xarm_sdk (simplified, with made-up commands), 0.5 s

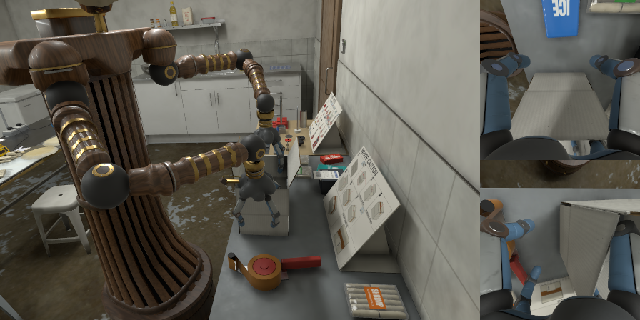R 655 -39 902, -7 22 -97, 46 87 17, 134, tips 0 -77 179, 77 -1 179, -1 77 179, -77 0 178. L 550 294 908, 6 -16 -99, 47 88 -12, 155, tips 0 87 179, 87 0 179, 0 -87 179, -86 1 179. Base. Camera 1046 -855 1544, -44 79 -43, 89 45 -7
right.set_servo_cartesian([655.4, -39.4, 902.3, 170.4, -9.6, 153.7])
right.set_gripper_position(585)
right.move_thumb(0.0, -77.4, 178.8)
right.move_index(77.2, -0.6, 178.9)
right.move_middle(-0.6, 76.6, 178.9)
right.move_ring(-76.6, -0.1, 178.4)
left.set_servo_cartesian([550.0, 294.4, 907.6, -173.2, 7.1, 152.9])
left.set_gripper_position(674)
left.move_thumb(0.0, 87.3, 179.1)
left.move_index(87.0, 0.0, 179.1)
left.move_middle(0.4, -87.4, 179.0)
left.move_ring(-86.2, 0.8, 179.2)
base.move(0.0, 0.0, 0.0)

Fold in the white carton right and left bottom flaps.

right.set_servo_cartesian([641.9, 4.6, 953.1, 169.1, -10.6, 153.3])
right.set_gripper_position(572)
right.move_thumb(0.0, -77.6, 178.8)
right.move_index(75.6, -1.0, 179.0)
right.move_middle(-3.0, 72.9, 178.9)
right.move_ring(-76.9, 0.0, 178.4)
left.set_servo_cartesian([566.1, 246.9, 951.6, -169.7, 10.5, 153.5])
left.set_gripper_position(655)
left.move_thumb(0.0, 87.5, 179.1)
left.move_index(87.3, 0.4, 179.1)
left.move_middle(3.6, -82.8, 179.6)
left.move_ring(-83.1, 4.6, 179.1)
base.move(-0.1, -0.2, 0.0)
